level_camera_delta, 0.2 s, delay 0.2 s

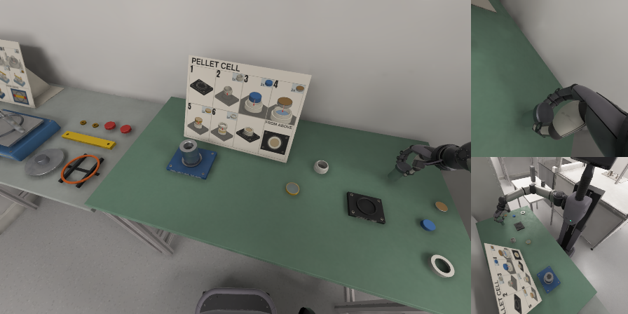R 528 507 357, 0 100 0, 21 0 98, 35, tips 13 15 104, 19 62 105, 5 63 105, -8 36 47. Base. Camera 586, 0 79 62, 100 0 0

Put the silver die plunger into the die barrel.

R394464512500485500485t501521495i499489498m500489497r500500500 B500500500
